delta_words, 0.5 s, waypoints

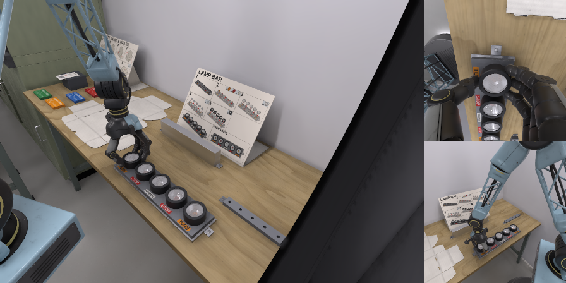R -281 582 706, 8 100 -4, 67 -2 74, 63, tips 0 -45 175, 30 28 178, 0 42 178, -30 30 178. Camera 1487, 2 58 82, 100 -4 0

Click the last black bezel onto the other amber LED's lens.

R down 9 tipaway 0 close 15t500521496i500488497m500489499r500489497
